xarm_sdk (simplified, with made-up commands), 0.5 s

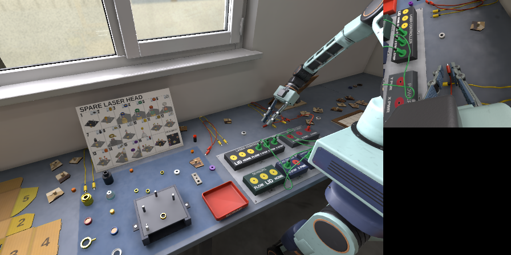R 491 -95 38, -3 63 -78, 100 5 0, 24. Base. Camera -118 592 587, 76 -32 -57, -41 -91 -4
arm.set_servo_cartesian([491.4, -95.4, 37.6, 179.9, -39.0, 92.7])
arm.set_gripper_position(147)
base.move(0.0, 0.0, 0.0)

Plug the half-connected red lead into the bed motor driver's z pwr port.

arm.set_servo_cartesian([491.8, -96.3, 21.2, 180.0, -38.9, 91.9])
base.move(0.1, -0.1, 0.0)
